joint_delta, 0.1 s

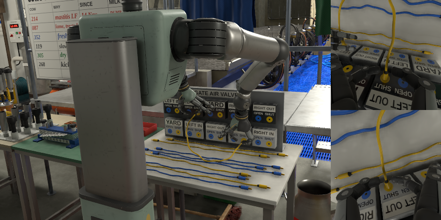R joints 80 24 -121 73 -37 -8 60, 646 -146 62, 29 14 -95, 14 97 19, 22, tips 0 -21 129, 23 98 134, 0 19 131, -23 102 130. L joints 79 28 -95 81 -59 -15 52, 649 96 179, 29 -18 -94, -1 98 -19, 22, tips 0 21 129, 23 -102 129, 0 -19 131, -23 -103 129. Torso joints 861. Base. Camera -842 -633 668, 83 49 -27, 50 -87 -6

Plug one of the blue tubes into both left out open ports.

R529551515612459438566499t500500500i500504496m500500500r500502498 L514533496610465457613499t500500500i500501500m500501500r500500500 T499 B500500500
